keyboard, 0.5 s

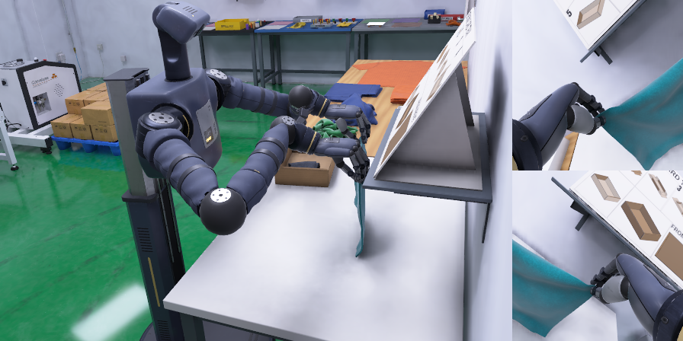R 222 522 1047, 46 88 -10, 86 -47 -19, 1, tips 14 37 125, 21 53 126, 4 52 127, -13 47 122, -27 49 109. L 275 523 1283, 46 88 -10, -84 46 27, 2, tips 16 -36 124, 22 -53 126, 4 -53 127, -13 -47 122, -27 -49 110. Base. Camera 1575, -3 42 91, 100 8 0

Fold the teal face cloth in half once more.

R> a22 r14 w5 i1 j3 x1 L> a32 f14 w6 i1 j5 x2
